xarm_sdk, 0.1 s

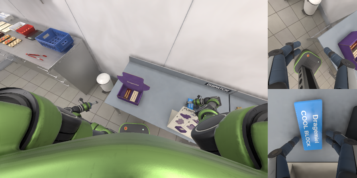R 398 -593 19, 0 0 -100, -29 -96 0, 73, tips 0 -46 145, 12 45 146, -12 45 147. L 306 399 146, 40 -4 -91, 50 -83 26, 63, tips 0 41 146, 12 -39 147, -12 -40 147. Base. Camera 95 2 962, 44 3 -90, 7 -100 0
right.set_servo_cartesian([398.2, -593.3, 18.6, -180.0, 0.1, -17.0])
right.set_gripper_position(495)
right.move_thumb(0.0, -45.7, 145.2)
right.move_index(11.5, 44.7, 146.4)
right.move_middle(-11.5, 44.8, 146.5)
left.set_servo_cartesian([306.3, 399.3, 146.5, 164.2, -18.3, 36.3])
left.set_gripper_position(428)
left.move_thumb(0.0, 41.0, 145.6)
left.move_index(11.5, -39.5, 146.5)
left.move_middle(-11.5, -39.8, 146.6)
base.move(0.0, 0.0, 0.0)

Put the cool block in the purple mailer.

right.set_servo_cartesian([397.6, -592.7, 18.1, -180.0, 0.1, -17.0])
right.set_gripper_position(370)
right.move_thumb(0.0, -32.7, 145.2)
right.move_index(11.5, 32.7, 146.4)
right.move_middle(-11.5, 32.8, 146.5)
left.set_servo_cartesian([306.3, 399.2, 146.5, 164.2, -18.2, 36.3])
left.set_gripper_position(431)
left.move_thumb(0.0, 41.2, 145.6)
left.move_index(11.5, -39.8, 146.5)
left.move_middle(-11.5, -39.7, 146.6)
